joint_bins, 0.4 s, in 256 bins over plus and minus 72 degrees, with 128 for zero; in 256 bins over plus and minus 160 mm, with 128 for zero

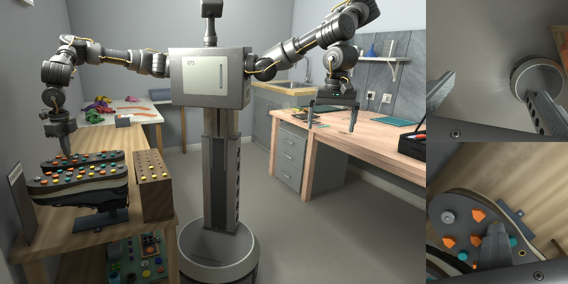R joints 109 42 -126 87 -67 15 -146, 565 -400 208, 0 0 -100, -99 -16 0, 0. L joints -12 122 5 120 -66 23 130, 366 516 328, 0 0 -100, 0 -100 0, 110. Torso joints 803. Base. Camera 1236 421 569, -89 -31 -34, -33 95 -1

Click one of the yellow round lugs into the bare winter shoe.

123 127 128 124 131 127 126 0 125 129 130 127 129 129 129 255 128 128 128 128
